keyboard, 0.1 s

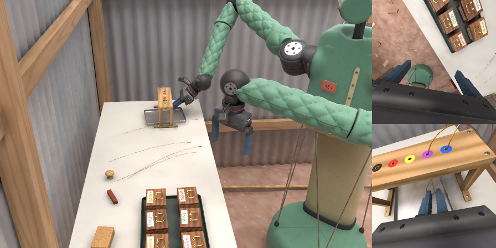R -69 900 1803, -76 65 -6, -8 0 100, 12. L 146 648 1034, 0 100 0, -76 0 65, 110. Camera 1740, 0 49 87, 100 0 0

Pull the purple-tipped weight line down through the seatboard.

R> d12 r8 s16 l3
